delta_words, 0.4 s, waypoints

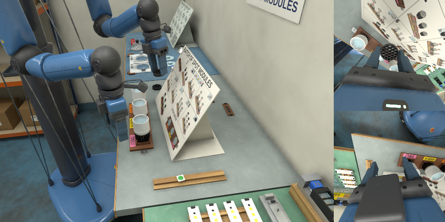R -165 448 577, 0 100 0, -46 0 89, 71. L -46 381 862, 11 99 -4, 66 -11 -74, 48. Base. Camera 605, -2 56 83, 100 4 0

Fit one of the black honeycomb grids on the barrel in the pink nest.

L left 59 down 58 near 140 tipaway 3 cw 9 tipleft 5 close 10 B500500500
